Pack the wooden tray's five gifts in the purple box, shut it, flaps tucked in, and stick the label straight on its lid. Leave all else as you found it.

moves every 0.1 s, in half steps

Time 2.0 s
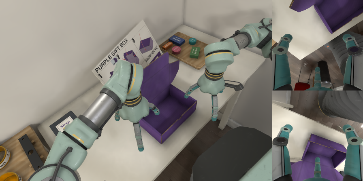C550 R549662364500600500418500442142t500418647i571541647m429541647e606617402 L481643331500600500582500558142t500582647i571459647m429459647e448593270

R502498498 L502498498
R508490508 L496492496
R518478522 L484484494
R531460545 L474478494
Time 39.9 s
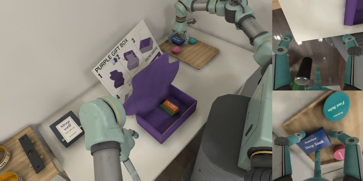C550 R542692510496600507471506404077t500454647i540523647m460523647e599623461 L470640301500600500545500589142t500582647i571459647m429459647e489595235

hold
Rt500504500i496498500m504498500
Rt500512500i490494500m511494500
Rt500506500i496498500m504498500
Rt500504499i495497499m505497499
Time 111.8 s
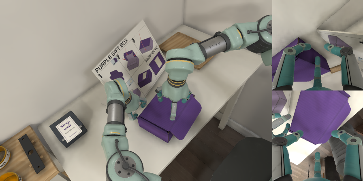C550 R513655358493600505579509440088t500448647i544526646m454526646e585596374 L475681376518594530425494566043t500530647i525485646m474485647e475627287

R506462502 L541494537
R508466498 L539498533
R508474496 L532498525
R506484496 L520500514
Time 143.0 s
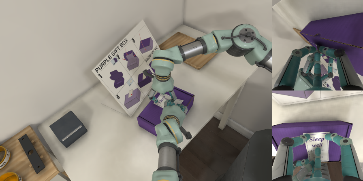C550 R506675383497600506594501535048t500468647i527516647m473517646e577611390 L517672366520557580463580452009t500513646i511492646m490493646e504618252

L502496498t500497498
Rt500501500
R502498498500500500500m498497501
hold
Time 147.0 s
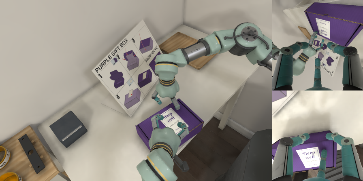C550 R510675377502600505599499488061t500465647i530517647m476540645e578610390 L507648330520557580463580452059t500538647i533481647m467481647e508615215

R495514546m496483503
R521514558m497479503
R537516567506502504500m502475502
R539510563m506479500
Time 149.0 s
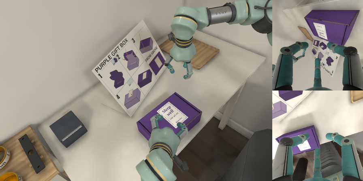C550 R527644393501600507599500488053t500465647i530517647m470517647e597592394 L506648330520557580463580452059t500538647i533481647m467481647e509615214

hold
hold
hold
L524526504
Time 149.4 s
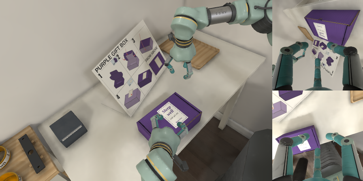C550 R527644393501600507599500488053t500465647i530517647m470517647e597592394 L507648331520557580463580452059t500538647i533481647m467481647e508615214

L544554513
L564582519
L570590523
L574596525
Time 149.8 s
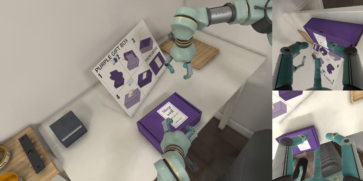C550 R527644393501600507599500488053t500465647i530517647m470517647e597592394 L517663335520557580463580452059t500538647i533481647m467481647e507615218

L570592525
L548572525
L524548524
L504528528
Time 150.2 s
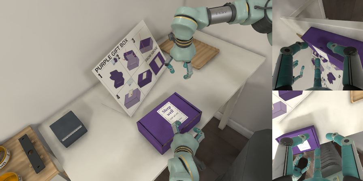C550 R527644393501600507599500488053t500465647i530517647m470517647e597592394 L524676339520557580463580452059t500538647i533481647m467481647e507610229

L496518530
L491508532
L491500532
L489498534
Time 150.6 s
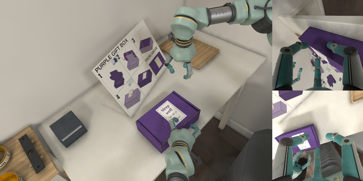C550 R527644393501600507599500488053t500465647i530517647m470517647e597592394 L522678345520557580463580452059t500538647i533481647m467481647e506612235

L489498534
L489498534
L492496530
L498492510
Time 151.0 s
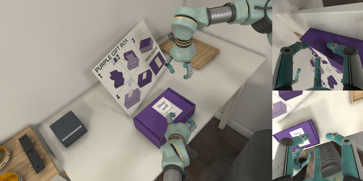C550 R527644393501600507599500488053t500465647i530517647m470517647e597592394 L520678351520557580463580452059t500538647i533481647m467481647e504616239

L504484486t500500499
L511474462
L509464448
L495442442
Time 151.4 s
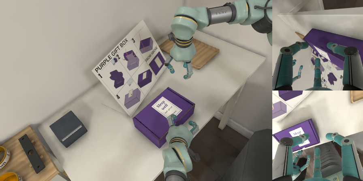C550 R527644393501600507599500488053t500465647i530517647m470517647e597592394 L521673345520557580463580452059t500538646i533481647m467481647e505613234

L477416442t500500501
L465398443
L463394447
L467406453
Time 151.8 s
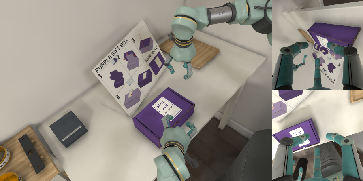C550 R527644393501600507599500488053t500465647i530517647m470517647e597592394 L515658336520557580463580452059t500538647i533481647m467481647e508614219

L475424464
L486454478
hold
hold
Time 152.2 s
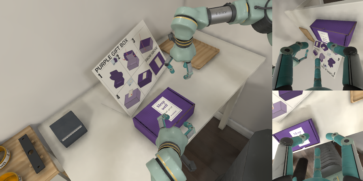C550 R527644393501600507599500488053t500465647i530517647m470517647e597592394 L512648331520557580463580452059t500538647i533481647m467481647e509613214

hold
L502498500
hold
hold
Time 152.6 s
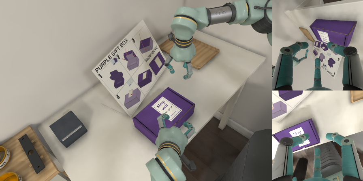C550 R527644393501600507599500488053t500465647i530517647m470517647e597592394 L512648331520557580463580452059t500538647i533481647m467481647e509613214

hold
hold
hold
hold
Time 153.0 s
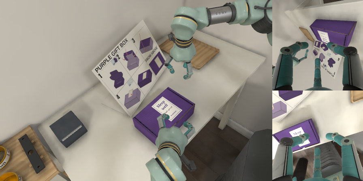C550 R527644393501600507599500488053t500465647i530517647m470517647e597592394 L512648331520557580463580452059t500538647i533481647m467481647e509613214

done
